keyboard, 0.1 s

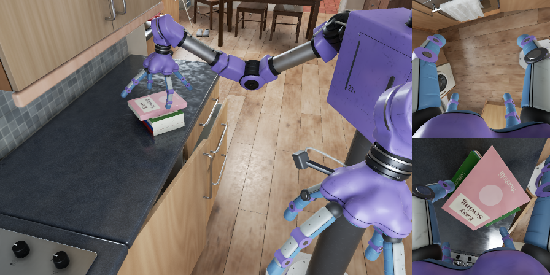R -193 616 1132, -16 99 -6, 52 3 -85, 157, tips 0 -88 179, 146 0 157, 0 89 179, -146 0 157. L 206 467 297, -27 95 -18, -36 7 93, 195, tips 0 110 179, 110 0 179, 0 -110 179, -110 0 179. Camera 740, 0 59 81, 100 0 0

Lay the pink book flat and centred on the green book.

R> d13 r15 s2 j3
